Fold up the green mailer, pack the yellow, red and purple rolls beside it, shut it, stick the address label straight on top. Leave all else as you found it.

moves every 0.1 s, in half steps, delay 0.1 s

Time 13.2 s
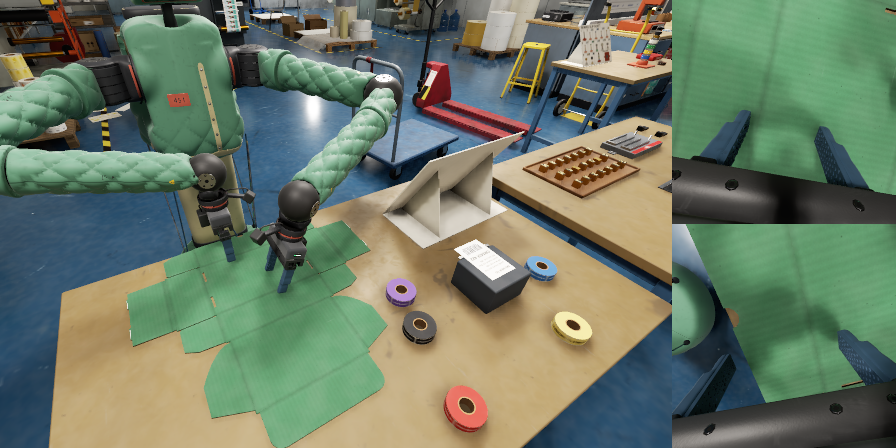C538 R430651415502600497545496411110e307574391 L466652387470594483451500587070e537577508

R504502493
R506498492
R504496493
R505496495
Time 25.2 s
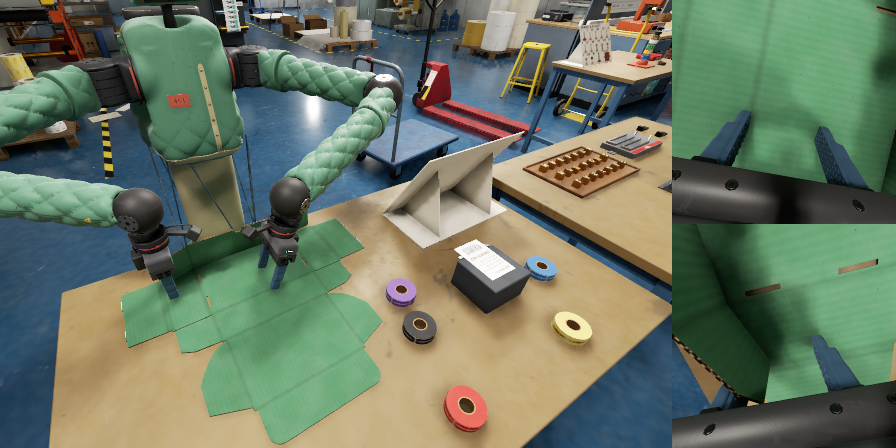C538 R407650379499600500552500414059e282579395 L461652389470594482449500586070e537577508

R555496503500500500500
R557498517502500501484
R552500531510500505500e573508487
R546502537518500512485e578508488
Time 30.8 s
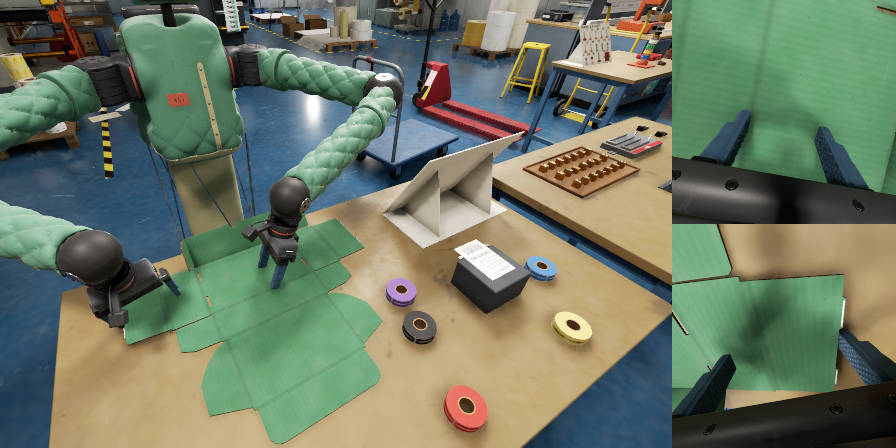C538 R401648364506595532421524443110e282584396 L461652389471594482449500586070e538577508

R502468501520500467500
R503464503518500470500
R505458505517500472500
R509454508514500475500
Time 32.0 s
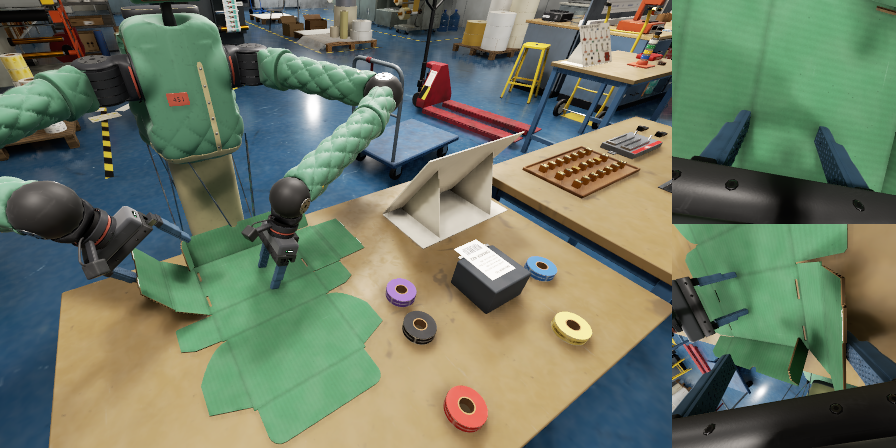C538 R419619374544583534430556456110e275583398 L461652389471594482449500586070e538576508

R588482552488508503500e573488479
R580486548492502509500e581482479 Le493514490
R549498532e558492485
R514498513499500502500
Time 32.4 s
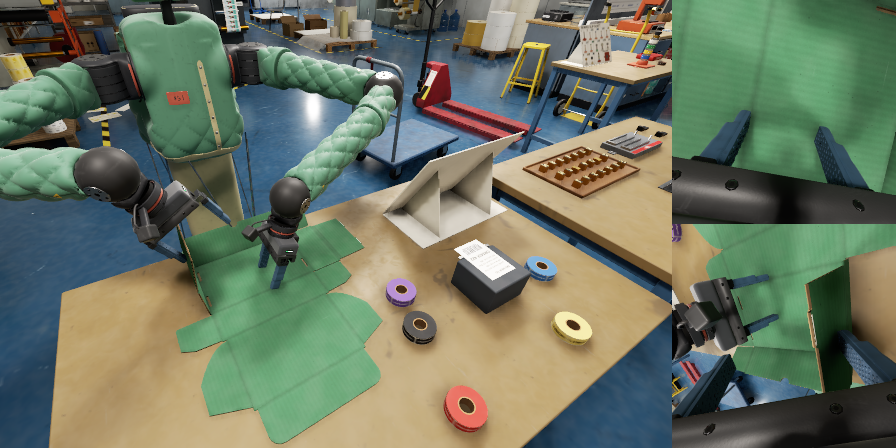C538 R436616383543587526426550455110e287577394 L461652389470594482449500586070e537576508

R475484486498500501500
R452474470495500505500
R444458449488502518500
R454450432482502532500e526446495
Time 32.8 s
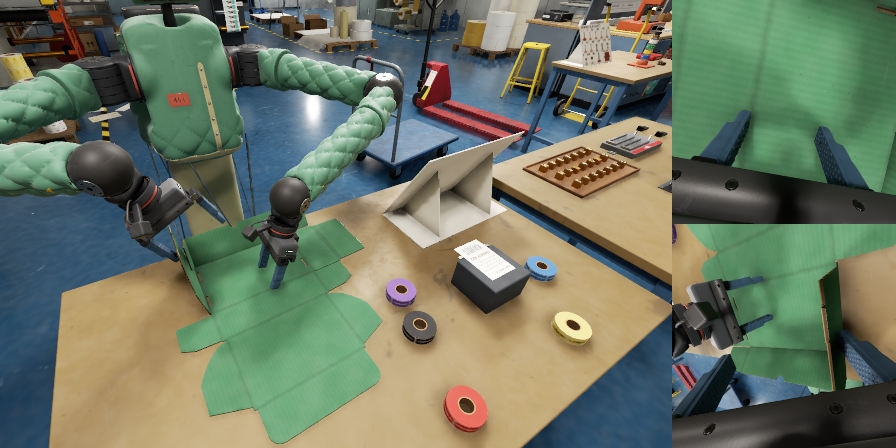C538 R429612378538590522423544454110e285574395 L461652389471594482449500586070e538576508

R489474412478504540500e575442487
R523508398478504540500e613454482
R541546397479506537500e628484482
R540558406480506533500e619496487
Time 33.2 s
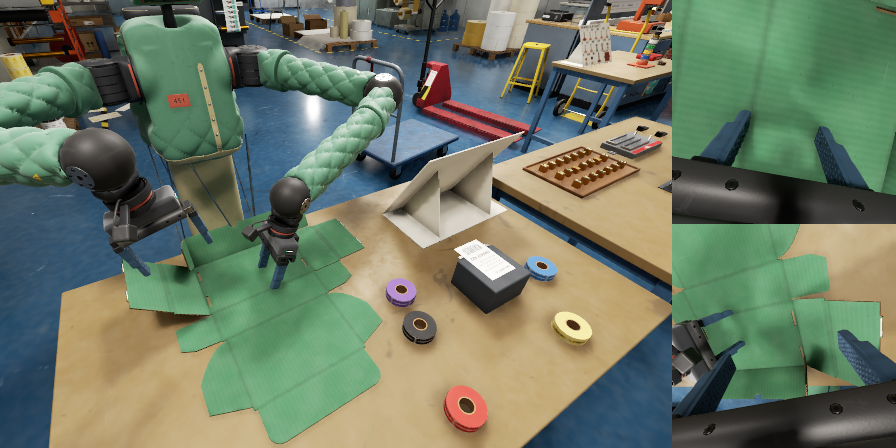C538 R429611361517598510415519452110e296565393 L461652389470594482449500586070e538577508

R522588440485504521500e585520490
R509608473493502510500e546542495
R500620492e526560495
R500620500e521566494
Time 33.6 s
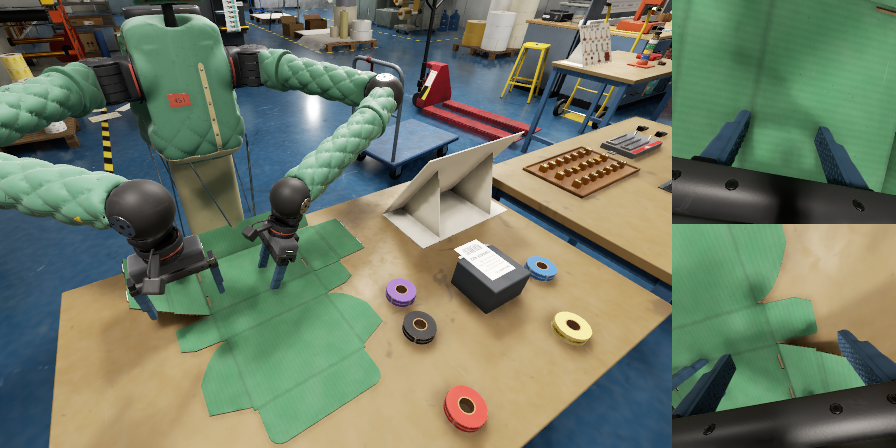C538 R433630350504600503412505453110e311567391 L461652389470594482449500586070e537576508

R499606502e518554497
R499584502
R500538500
hold
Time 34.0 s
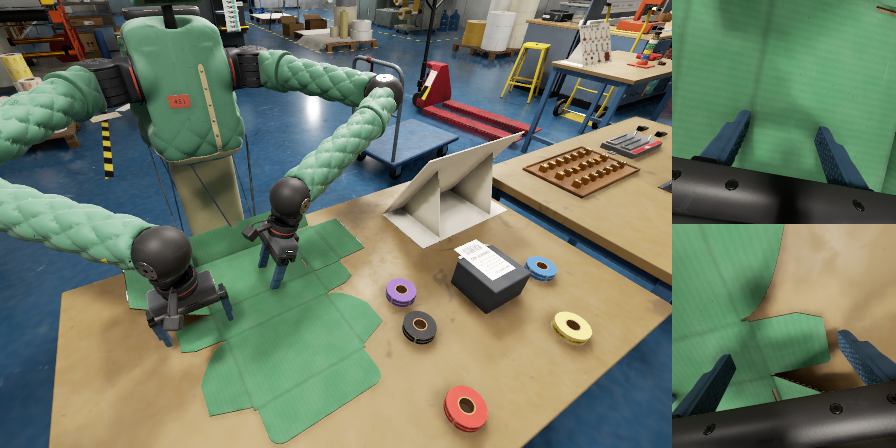C538 R433650350504600502412504453110e313578391 L461652389470594482449500586070e538577508

hold
hold
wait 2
R500508500
R501514502
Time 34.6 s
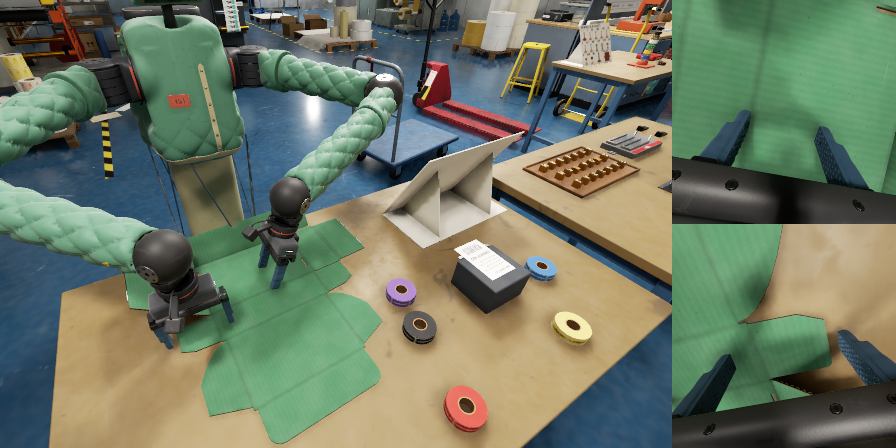C538 R433650350504600502412504453110e313578391 L461652389470594482449500586070e538577508

R504512505
R508502506
R510500507
R510500507
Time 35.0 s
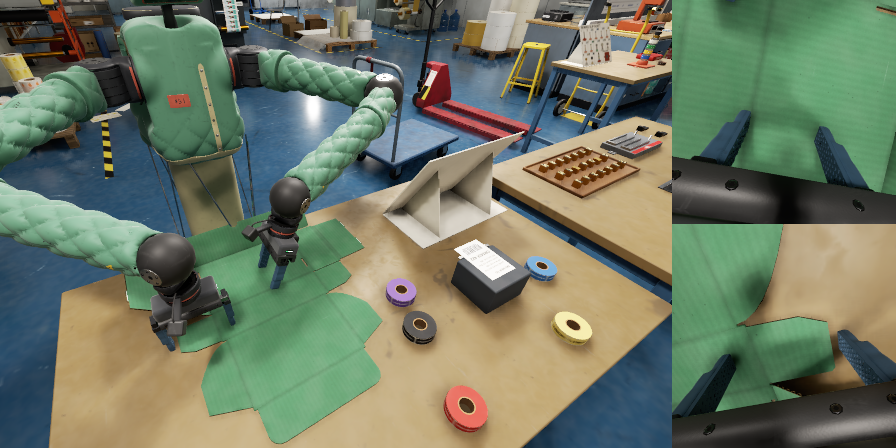C538 R434653350503600502412504453110e313579391 L461652389470594482449500586070e538577508

R509500508
R508500506
hold
hold
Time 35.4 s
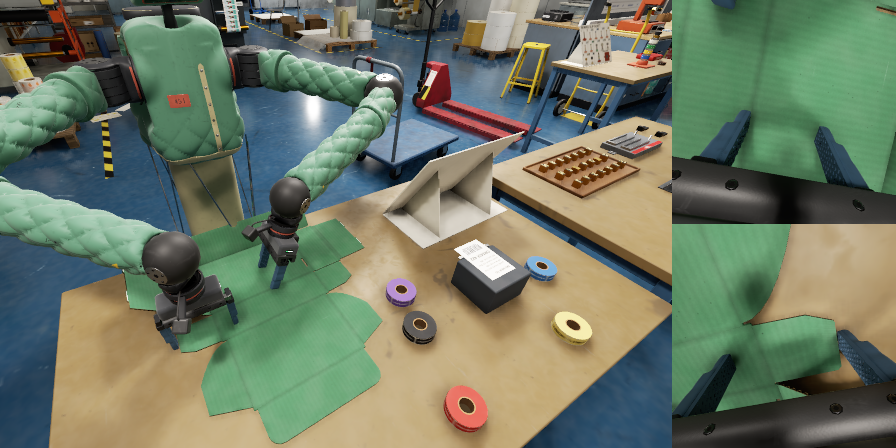C538 R435653351503600502412503453110e315579391 L461652389470594482449500586070e538577508

R504496505511498503500
R504494505521498509500
R505494505526498511500
R506494507526496511500
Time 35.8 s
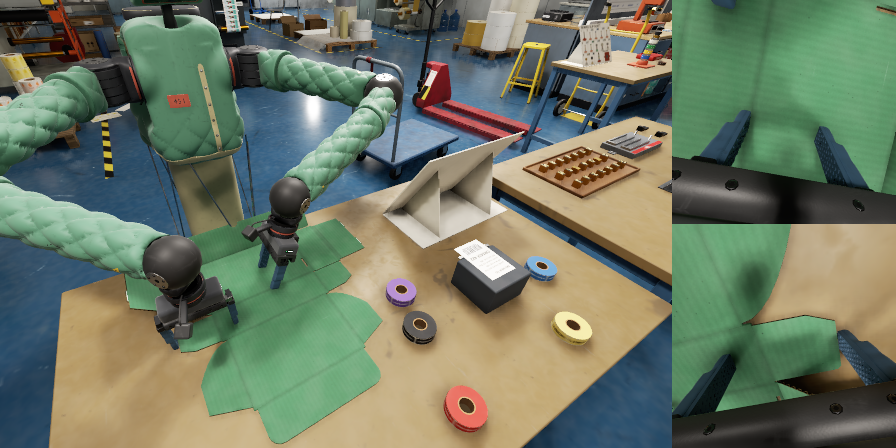C538 R435652351499600509412503453110e318579391 L461652389471594482449500586070e538577508

R503492510520486505500e542512502
R498492513511476495500e515510502
R497486511512478482500e492516500
R496480507517486472500
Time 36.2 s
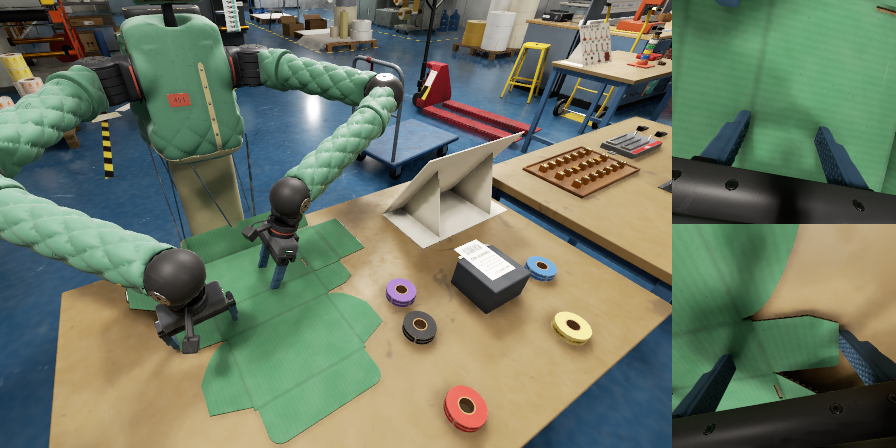C538 R435651352493597522416506446110e323580391 L461652389470594482449500586070e537576508

R499474504522494467500
R501470502524498466500
R501466502522500467500
R503462503520500469500
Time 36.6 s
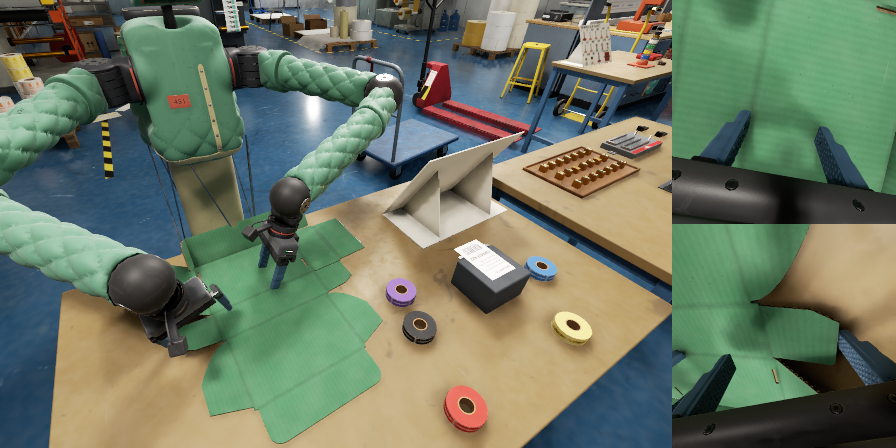C538 R434647353511593534423530444110e315585391 L461652389471594482449500586070e538577508

R506458507517500472500e490522503
R511458509512502476500e496514501
R521454515507506479500
R528456519502508485500
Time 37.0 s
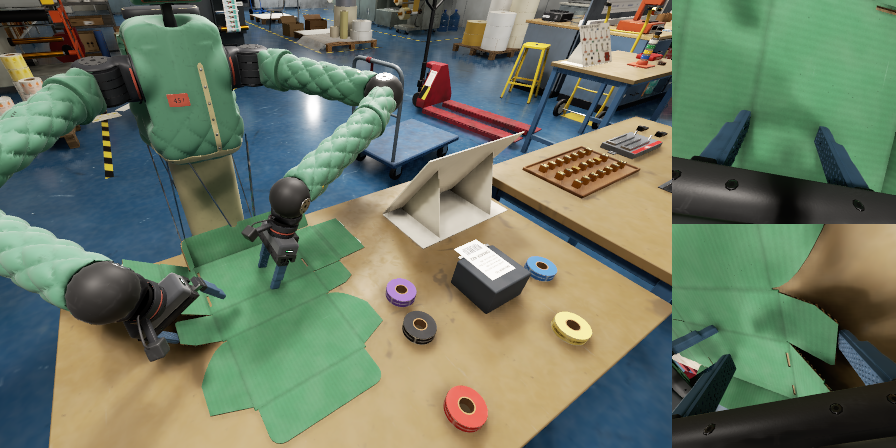C538 R435638353530584545431552450110e307589392 L461652389471594482449500586070e538576508

R535456519498510486500
R537464519494512487485
R537478521493516490500
R540490522491518492470
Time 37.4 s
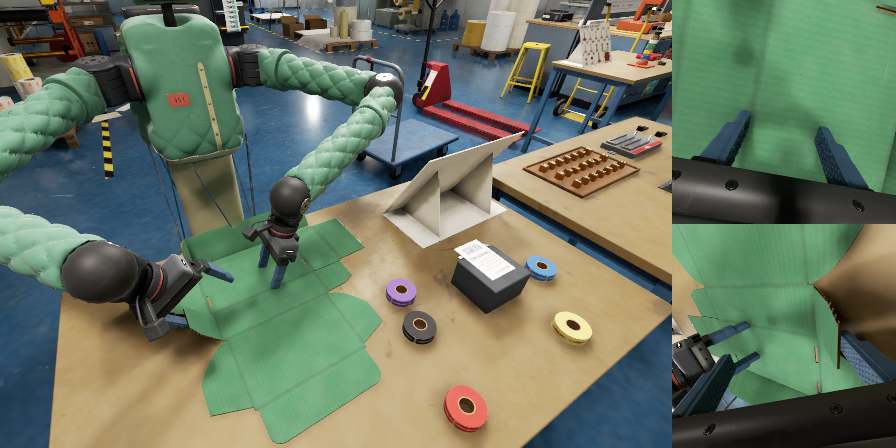C538 R441632356540582541432557453110e306588392 L461652389470594482449500586070e538576508

R544508525487516498500e518500499
R548522528485512504460e532492497
R548536530484508511460
R541550526486504516460
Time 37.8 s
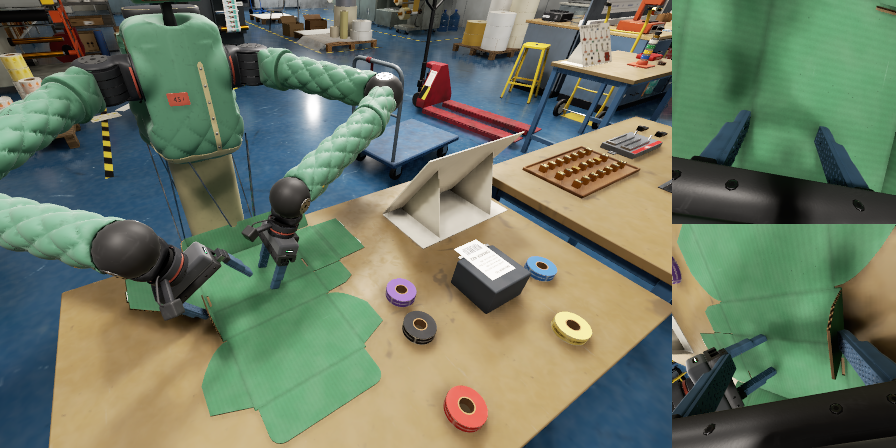C538 R449633361545584530428554456106e307587392 L461652389471594482449500586070e538576508

R528554519485500521466
R521554515484500523500
R511542509487500520500
R506526507492500515500e548494499
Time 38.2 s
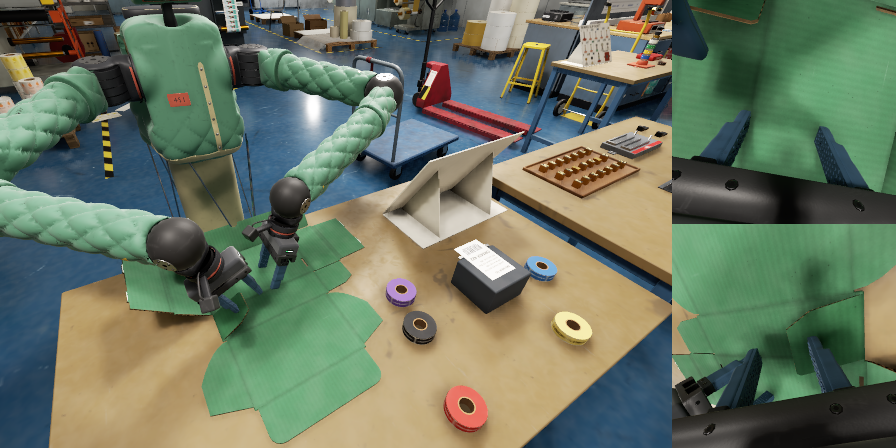C538 R456644365533592520421539452050e316585391 L461652389470594482449500586070e537576508

R502510501496500507500
R498496499497500503503 L494516502
R481458491 L496488501
R466418483500500500516 L498454499
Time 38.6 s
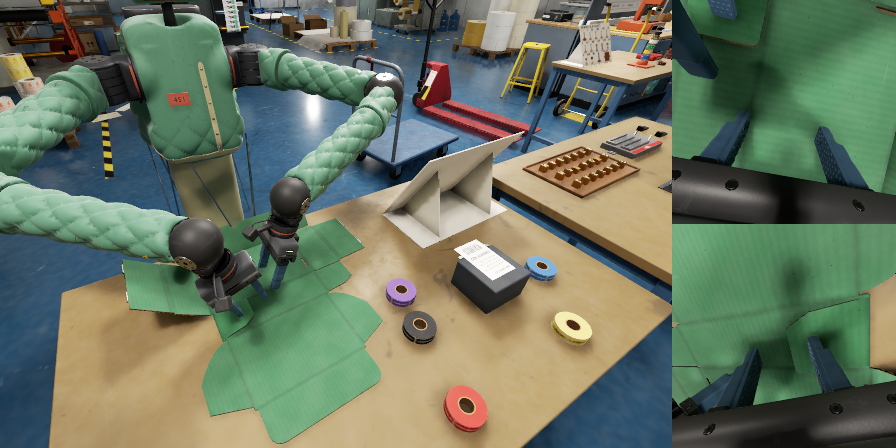C538 R457647365527595516419531451050e321583391 L461652389470594482449500586070e537576508

R462392482497500505500e485452500 L501406496e494466493
R463392496493500510508e500440500 L504376501499498498506e498448499
R471420535484500517500e502442501 L514378527502498493500e503442510
R475458572474502520504e502452501 L523400560507498490515e512444526
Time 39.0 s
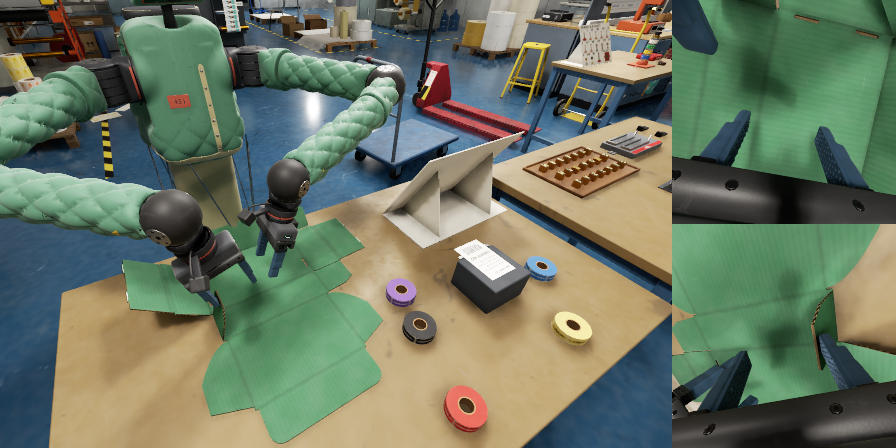C538 R450630362523596513418527450074e315573391 L462637388471594482449501586070e538569509

R479502595471502521500e507468502 L531446595510498485500e524456547
R483526594474502518500e515482500 L534482619513500480510e529470558
R487562577481500514500e522508498 L538500633514500477500e531474566
R491590548488500510500e524532497 L538504633516500477509e528478563
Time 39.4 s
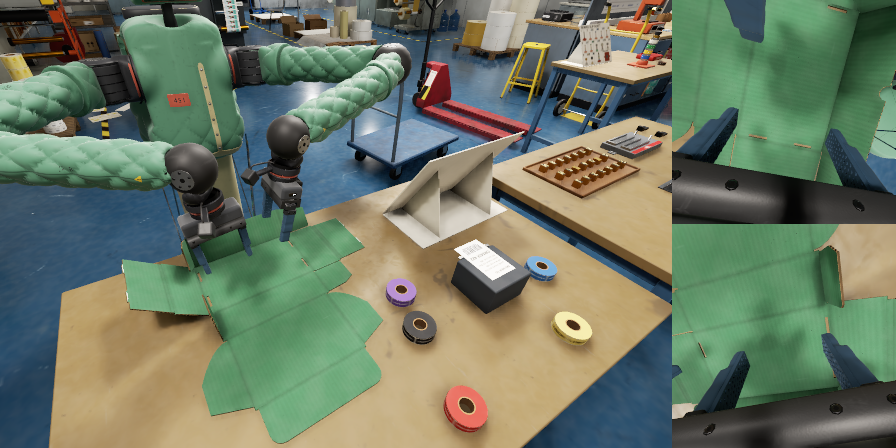C538 R445627378511599495415506448078e314564391 L467624406481597487448501585095e543557520

R494610523e524552495 L537516631516500477500e526484561
R498606509e520558496 L532534620515500479500e521498550
R498574501 L526572584511500487500e518522532
R498540501 L519600546506500492500
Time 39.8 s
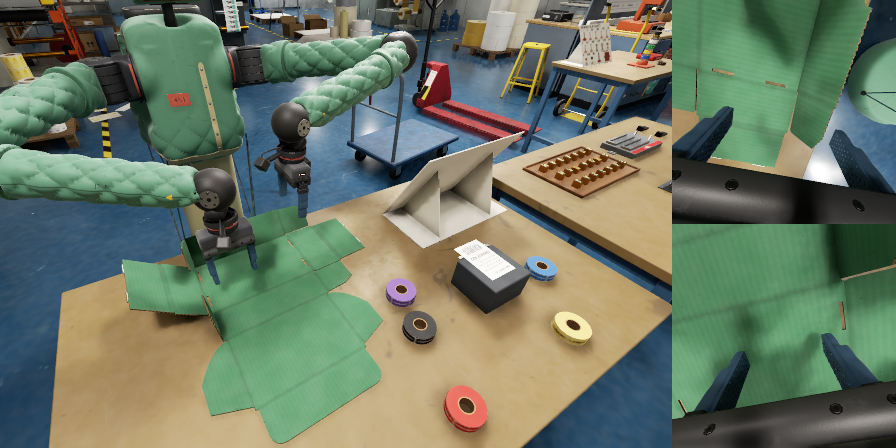C538 R444647384506599490415500448078e316571391 L475627432497600497448501586104e549553535

R498518501 L513608523
R497516503 L507584510
R499518502 L502548506
R499522502500500500500 L499516502
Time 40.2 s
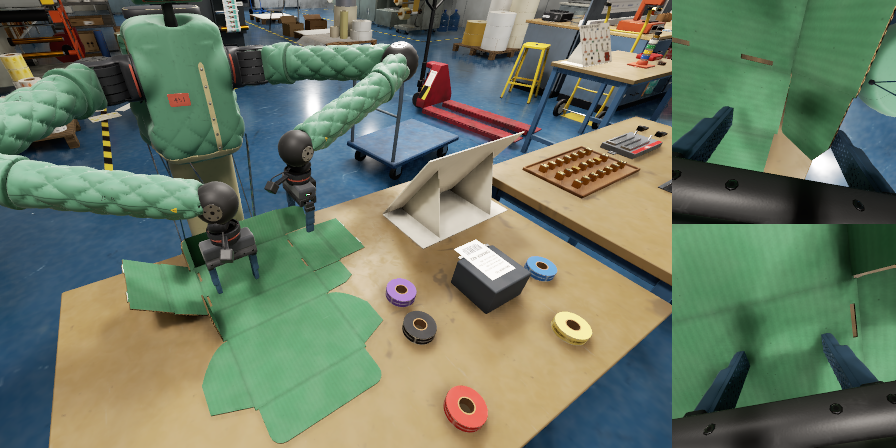C538 R444652384506599490415500448078e316573391 L478647438500600499448501586104e551561537

hold
R499522502
hold
hold
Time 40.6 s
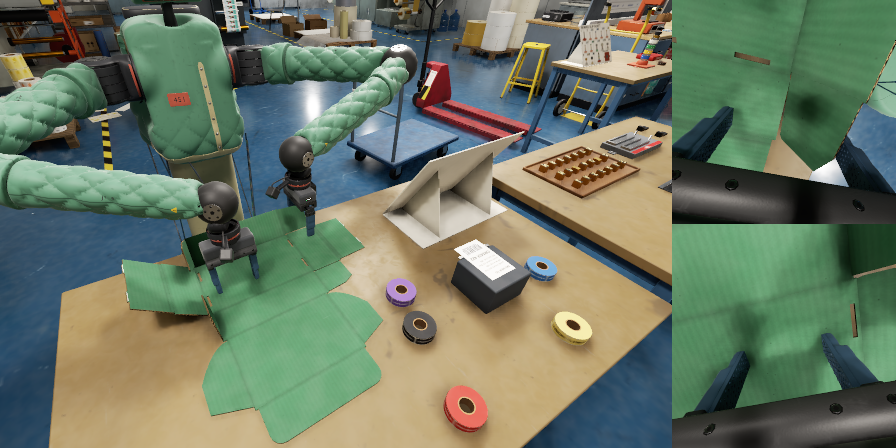C538 R444652384506599489415500448078e317574391 L478649438500600500448501585104e551563536

hold
hold
hold
L498496499
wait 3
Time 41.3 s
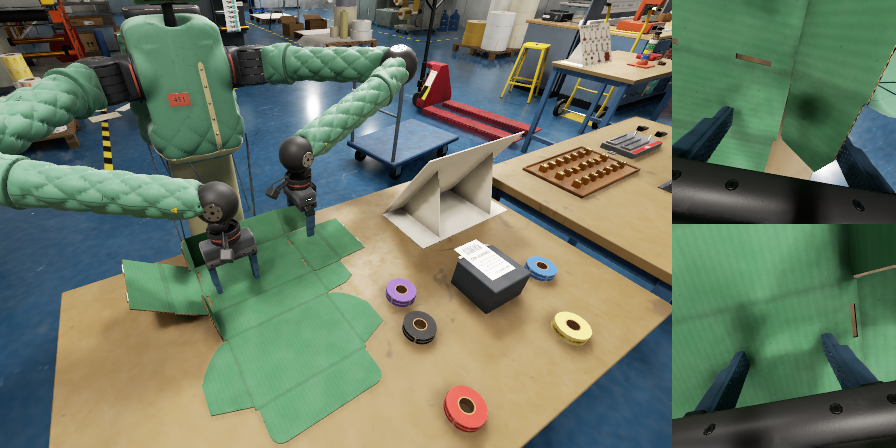C538 R444652384506599490415500448078e317574391 L478649438500600500448501586104e551563536

L519502478500502500486e493502483
L539504454500502500475e491502477
L544502442
L534508445500500500480
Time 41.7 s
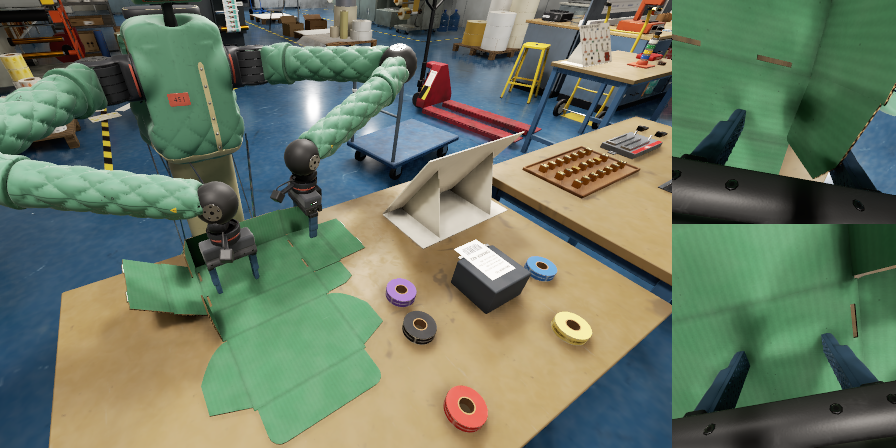C538 R444652384507599489415500448078e317574391 L483649432500600500449500586079e551562535

L512500449
L492496450500500500481
L470496454
L457498460502498499483e470504438
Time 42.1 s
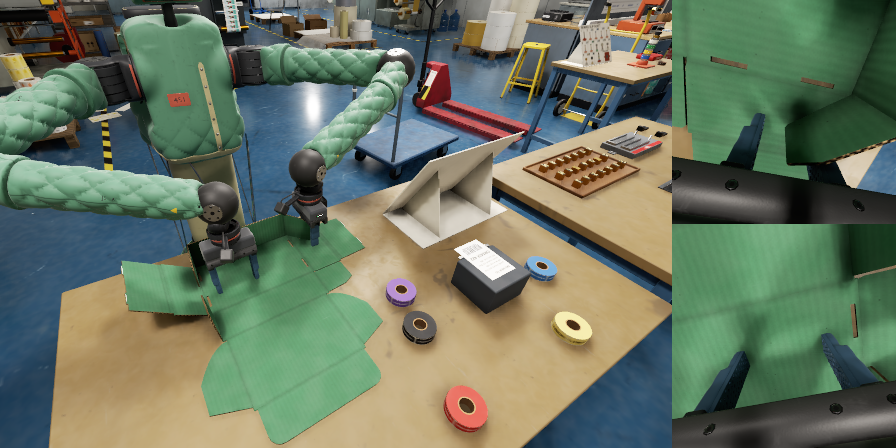C538 R444652384506599490415500448078e317574391 L484650420499600500449499586041e547564525

L449500469509498504500e467504437
L447500476518500512486e464514433
L441502492523500516500
L440500507525500516490
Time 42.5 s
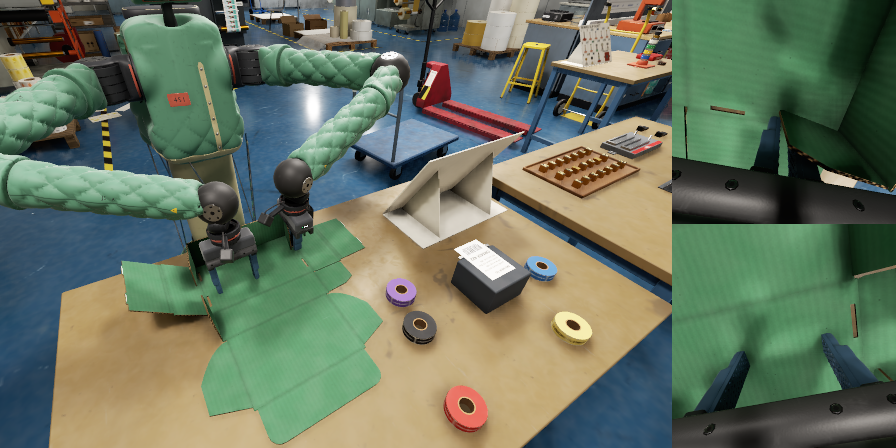C538 R444652384506599490415500448078e317574391 L475650415494599509449489585010e542564517

L441500521525500514500
L448498527522500512500
L458498529515500508500e488516480
L472498525505500505500e493504490
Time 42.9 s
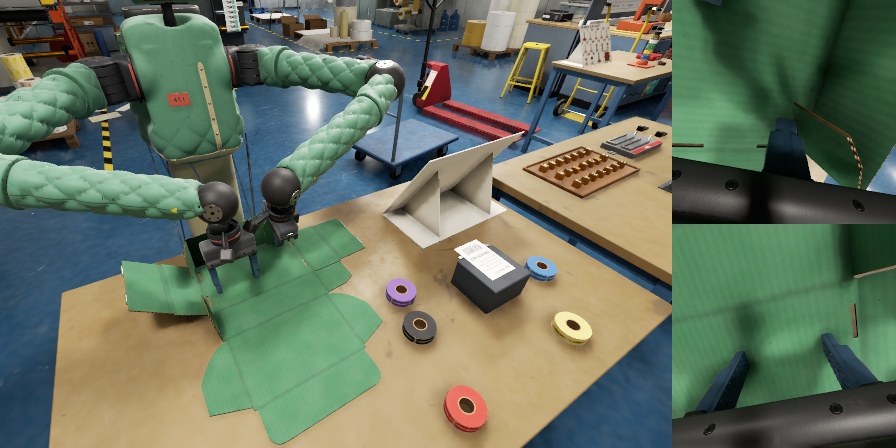C538 R444652384506599490415500448078e317574391 L463651420485595526451470582000e538568509

L484498517e496504495
L497496505498500501510
L527494484491500496500
L558494471482500488535
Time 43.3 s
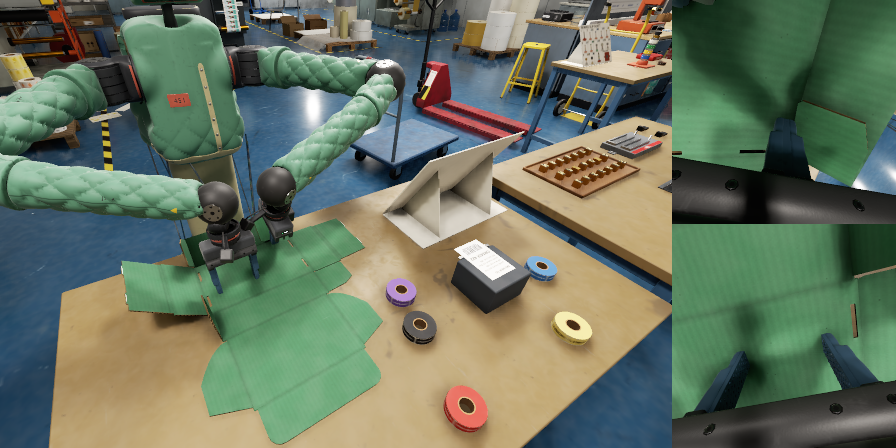C538 R444652384506599490415500448078e317574391 L462651420485596524451472582004e538567510

L595488481470496482500e528484546
L609482502464488477513e539472570
L594480517474468482500
L562484522487448491500
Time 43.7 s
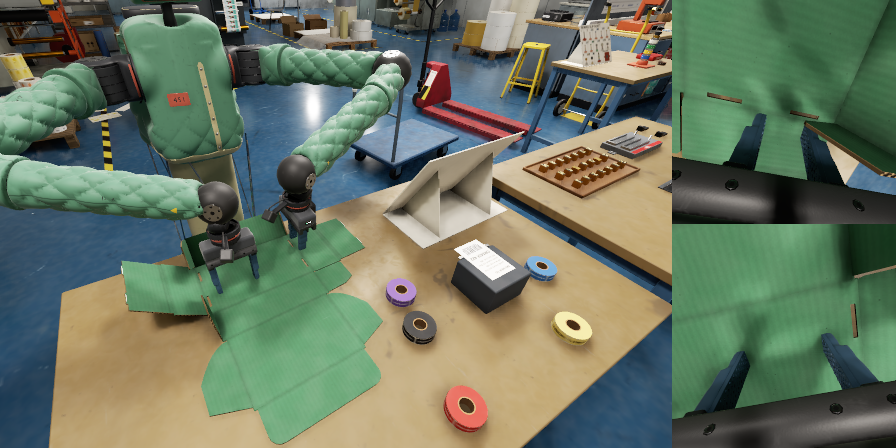C538 R444652384506599490415500448078e317574391 L480648419497600505443494582038e544563519

L539490520497436497500
L533492520499432498510e511500524
L528494517500434500500e507496519
L532496516501432502513
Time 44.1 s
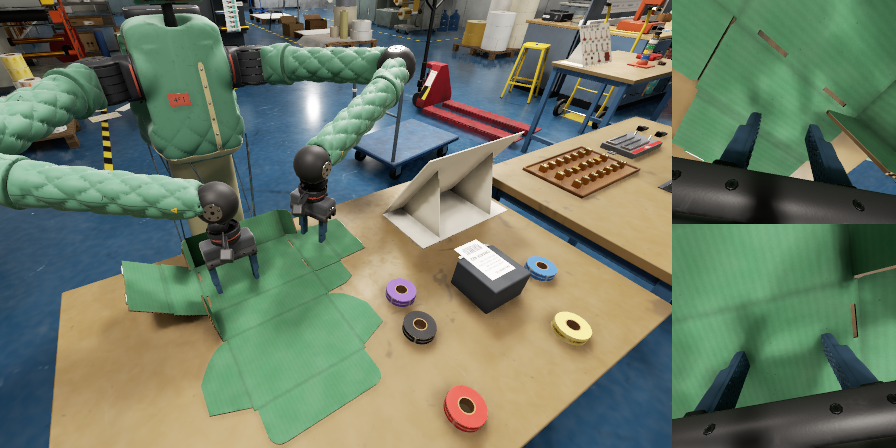C538 R444652384506599490415500448078e317574391 L488647423498600501413498549048e548562529

L530500512501434502500
L533504507501434502518
L535506505501432502500e505506509
L532508503501432502519e504506507
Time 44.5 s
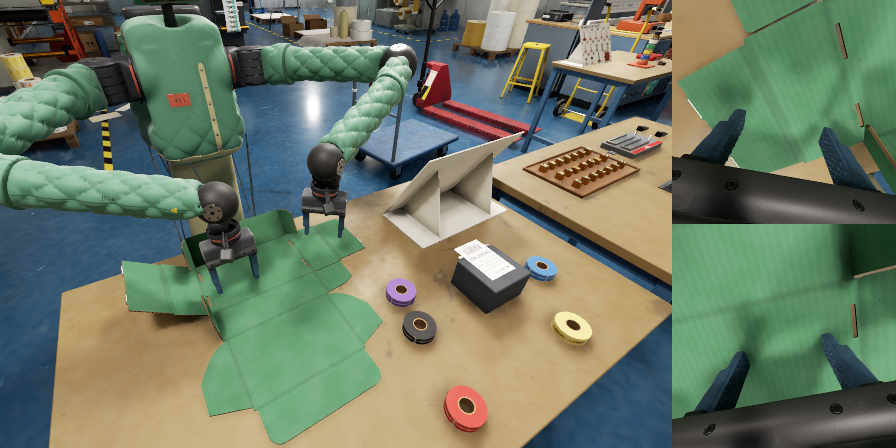C538 R444652384506599490415500448078e317574391 L495647425496600499400496504079e551562535

L532508501500432500500e504508505
L532512501500434500512e500508500
L529510500500442500500
L523506500500456500500
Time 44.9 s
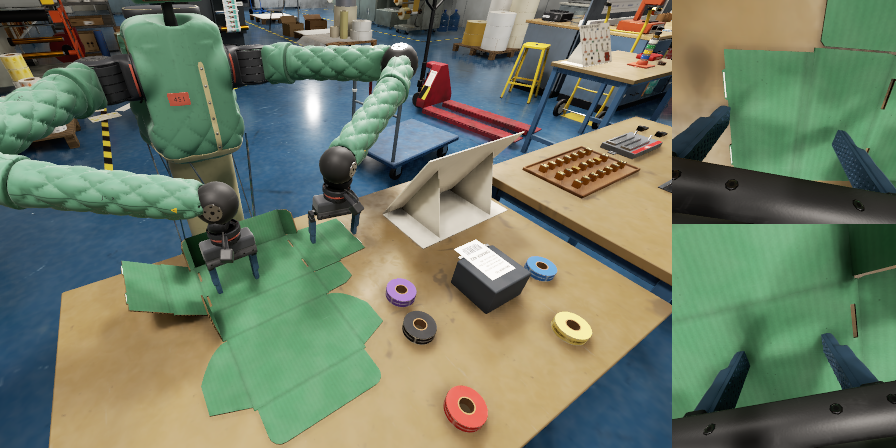C538 R444652384506599490415500448078e317574391 L502650425496600498410496457110e552562538

L512500499500476500500
hold
hold
hold
L500508500
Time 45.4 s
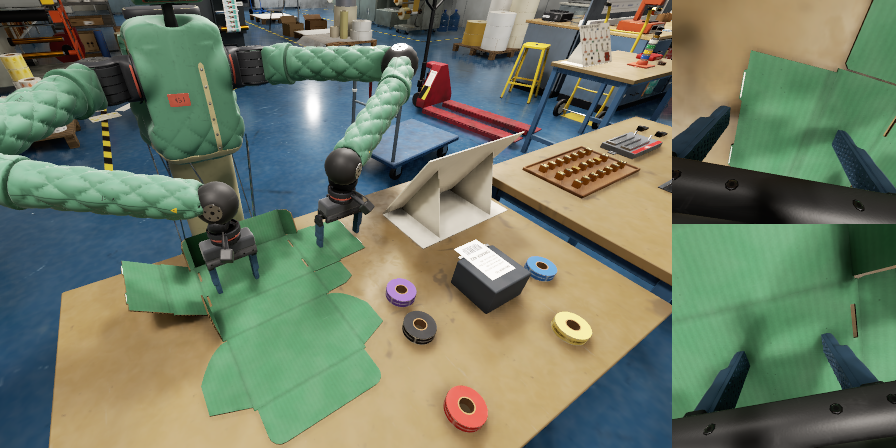C538 R444652384506599490415500448078e317574391 L505650425497600497417496444110e552562539

L499514498500502500500
L496512495
L492502494
L488500493
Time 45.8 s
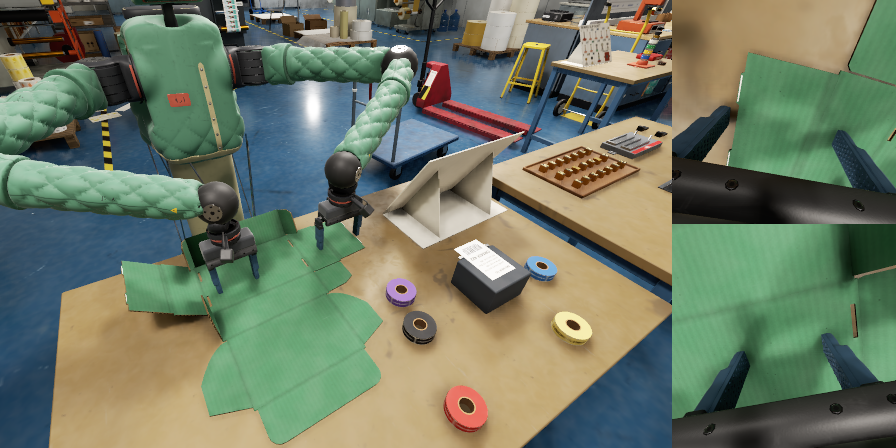C538 R444652384506599489415500448078e317574391 L505652424497600498417496445110e552563538

L488500493
L488500495
L491500496
hold
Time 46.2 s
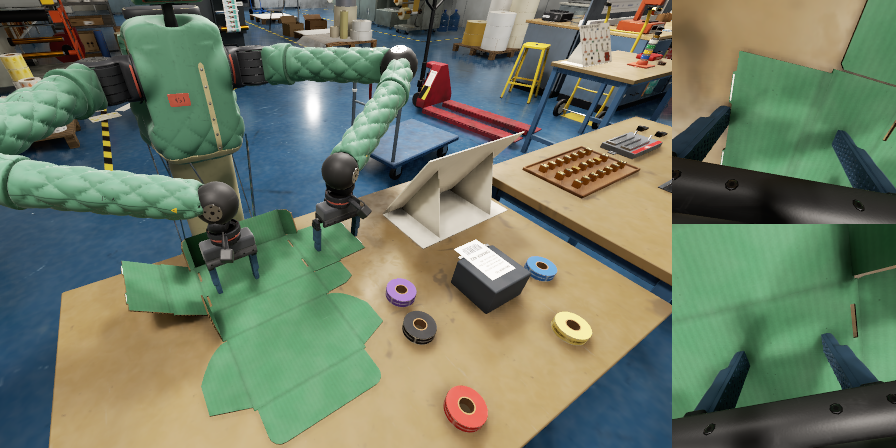C538 R444652384506599490415500448078e317574391 L503653423498600498417497445110e552563537

hold
L491496496509500510500
L493494496518500518500
L493494496523500521500
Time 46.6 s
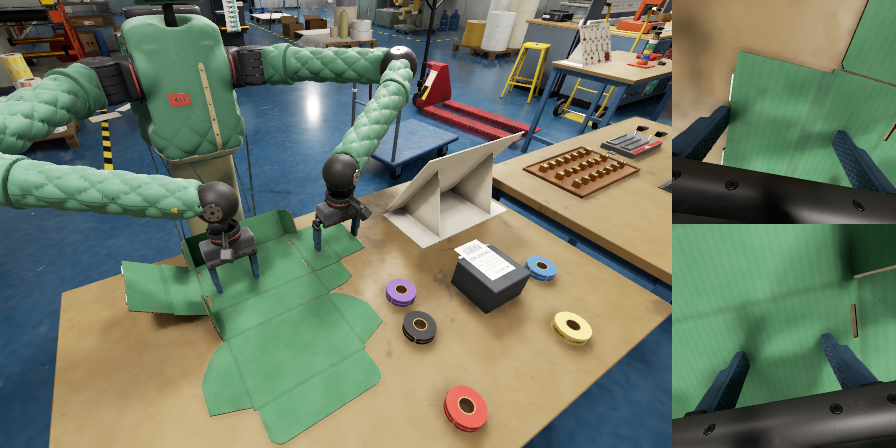C538 R444652384506599490415500448078e317574391 L503652423495600503417497445110e551564536

L491494498522504519500e484512459
L488494503513514515500
L487492506501524512500
L490486507489522520500
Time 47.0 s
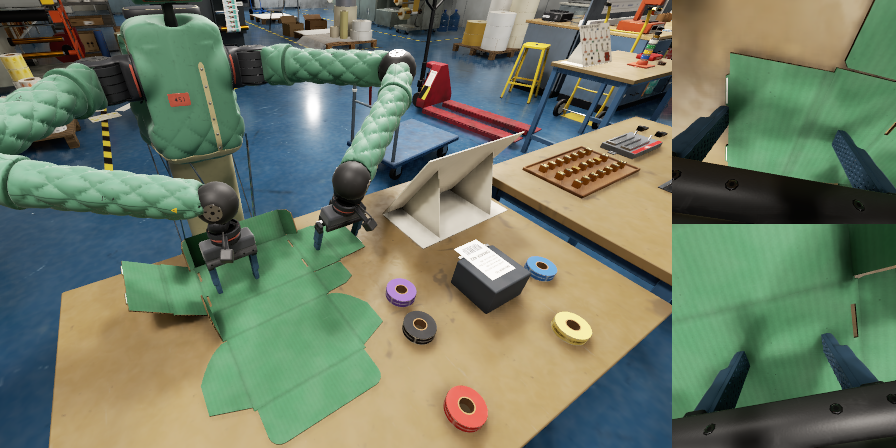C538 R444652384506599490415500448078e317574391 L503652424484597517413494451110e550565531

L491478505484514530500
L495474504481506537500
L496470501481502537500
L496466499481500535500e515534539
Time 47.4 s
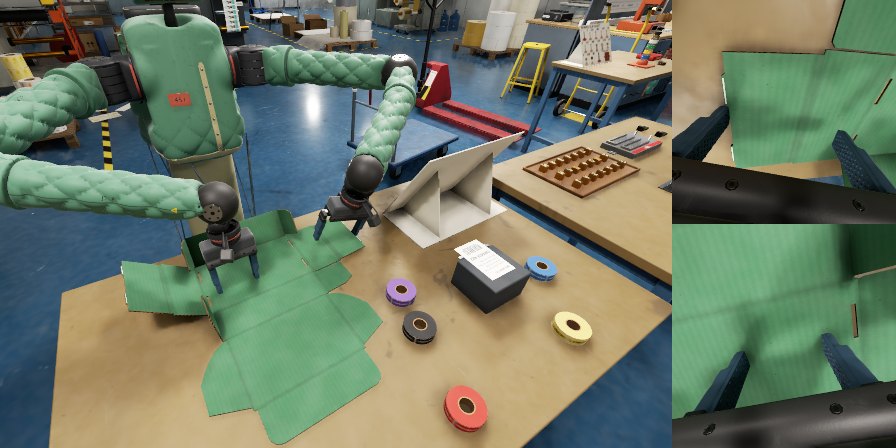C538 R444652384506599490414500448078e316574391 L503647425464593507414470459110e554571541

L496462499482500532500e512528536
L493458498483500528500e510522528
L489456497484498523500e507522523
L480440487484496517500e504508513
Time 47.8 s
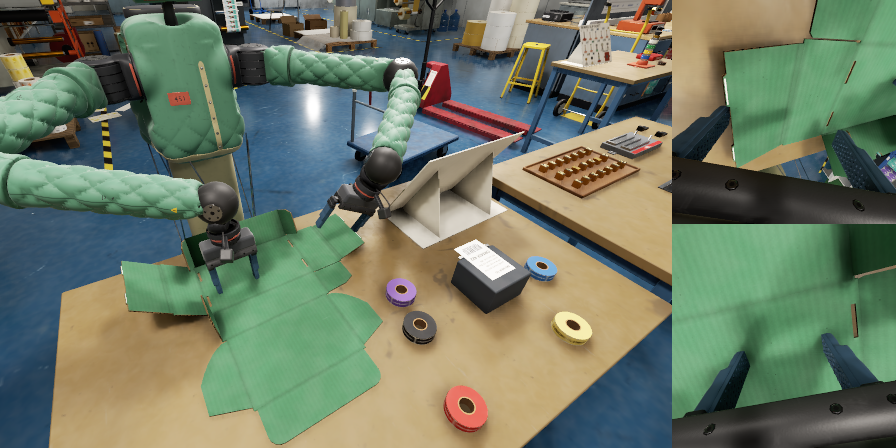C538 R444652384506599489414500448078e316574391 L503641425449586498421452462110e556574548

L469432480486492510500e499496498
L457430473487490504500e497486490
L448434469486488502500e495482483
L435436460487486499500
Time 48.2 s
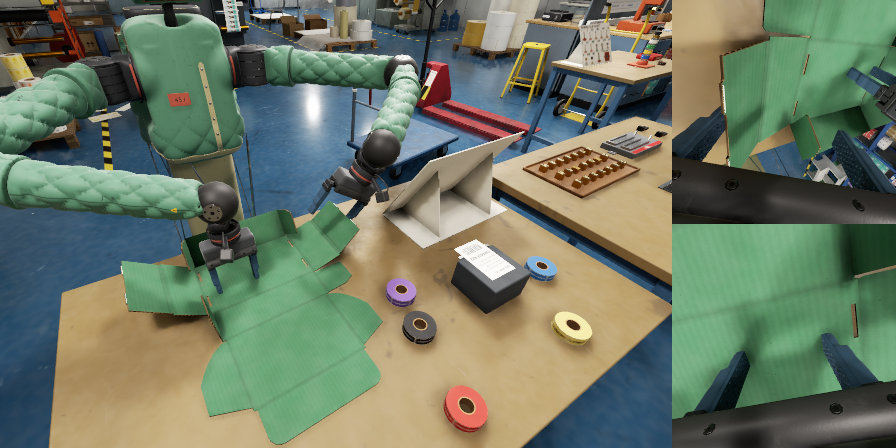C538 R444652384506599489414500448078e316574391 L495627420445582485426444462110e556571550

L426442452488484495500
L412454446490484493500
L407464445493486490500e473462427
L409478449499492488500
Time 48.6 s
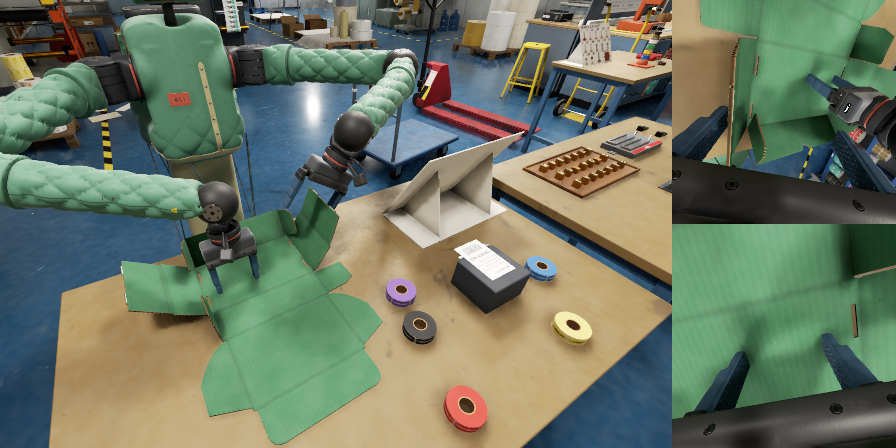C538 R444652384506599489414500448078e316574391 L481618411450583475428444459110e554567544

L420490454502496487500
L448496471
L483496492501500498500
L525486516501500498500
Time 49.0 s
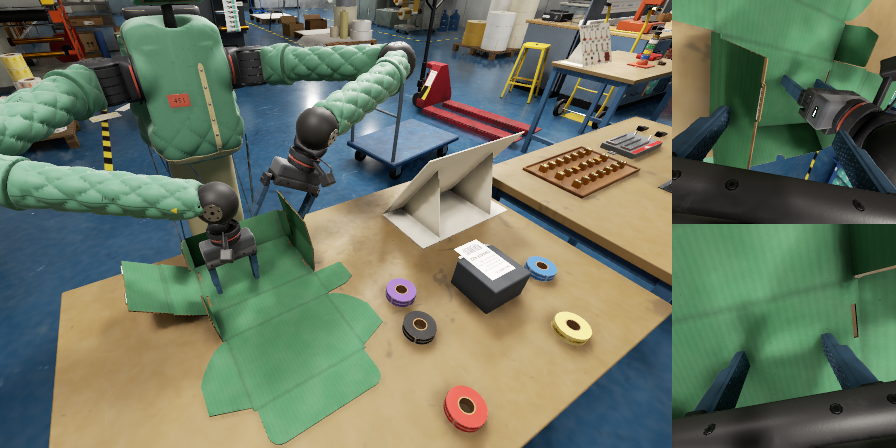C538 R444652384506599490414500448078e317574390 L469616404457587475425450456110e549559531

L549474527504500493500e509486523
L572458527512500482500e499460513
L582452512518498470500
L585476470523496462500
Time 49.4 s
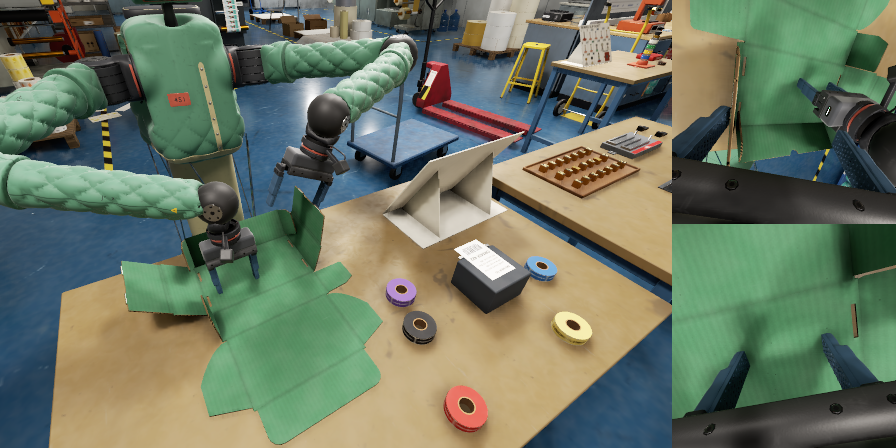C538 R444652384506599489414500448078e316574391 L482609408468593481420463452110e549552534

L580510431523496462500e447464401
L573542415523494464500
L563560424520494467500
L543588452512496478500
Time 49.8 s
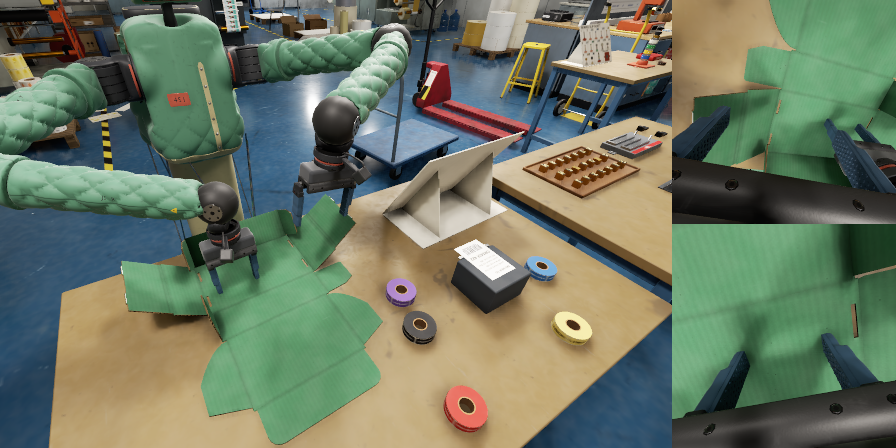C538 R444652384506599490414500448078e317574390 L497616393491599495417490446110e539547516

L521608477505498488500e479550450
L509626495501500496500e490560465
L502620499e492560471
L501602502e492558473
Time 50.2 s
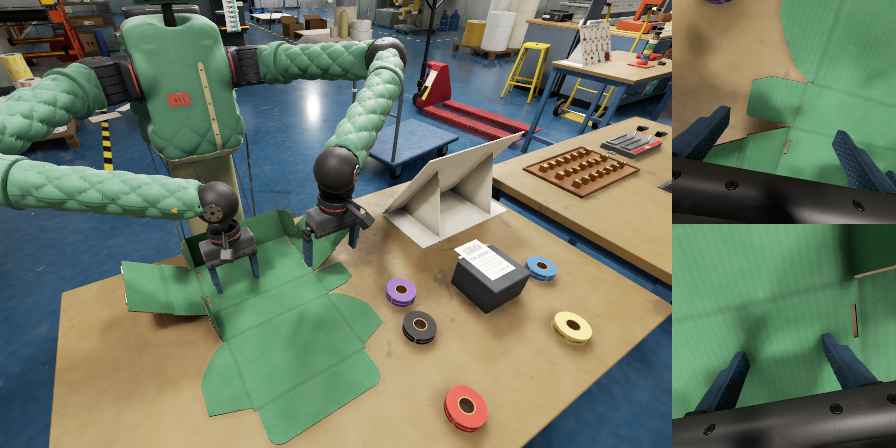C538 R444652384506599490414500448078e317574391 L500636390496600498417496445110e537553511

L499582502
L498544501
L499516502
hold
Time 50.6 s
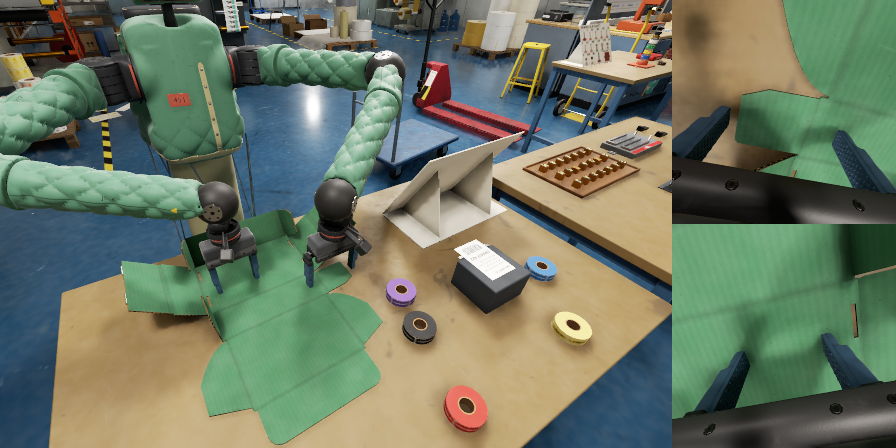C538 R444652384506599490414500448078e317574391 L500651390496600498417496445110e537562509

hold
L500504500
L500510500
L496510499
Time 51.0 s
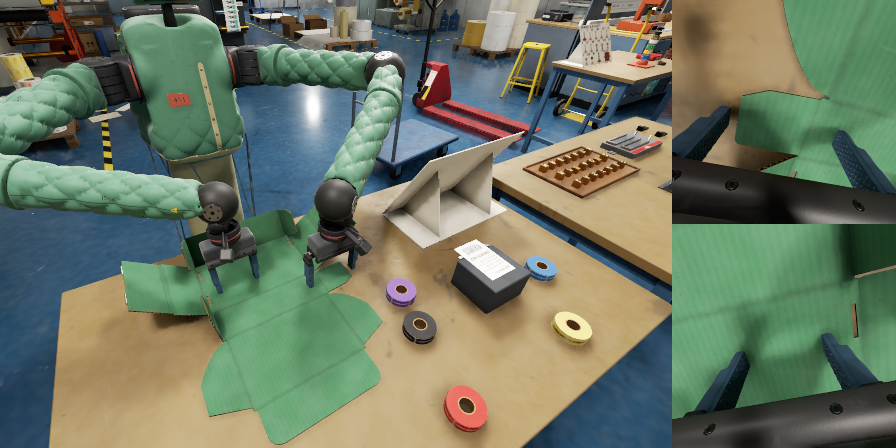C538 R444652384506599489414500448078e317574391 L500651390496600498417496445110e537562509

L491502496
L488500495
L490500495
L493500496
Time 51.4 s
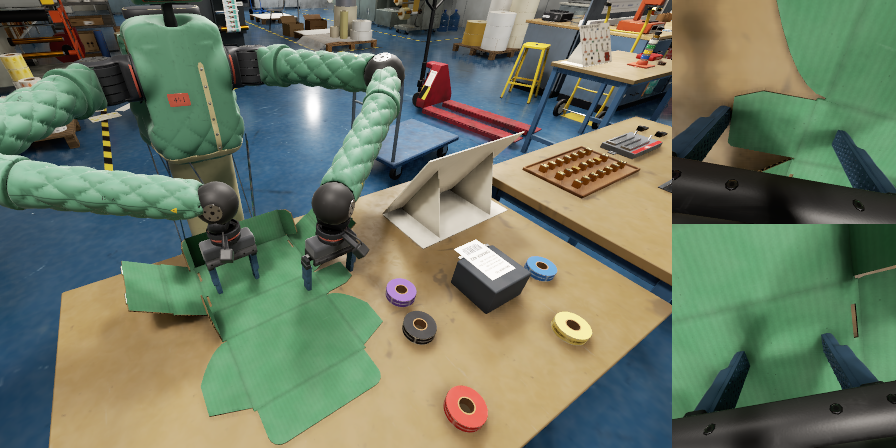C538 R444652384506599489414500448078e317574391 L499652389497600498417496445110e536563507

L493498498
L493498498
hold
L493498498
hold
L493498498501500502500
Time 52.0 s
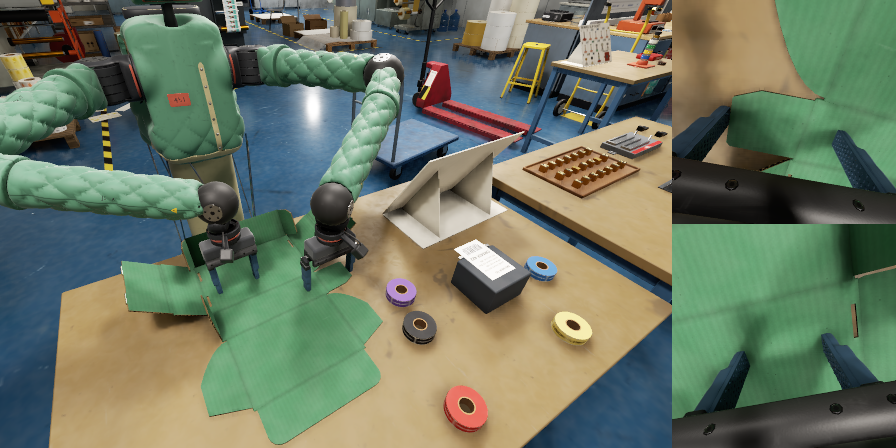C538 R444652384506599489414500448078e317574391 L498652389497600498417497445110e536563507

L493496498509500508500
L493494498517500516500
L493494498522500519500e474530462
L492494500522504519500
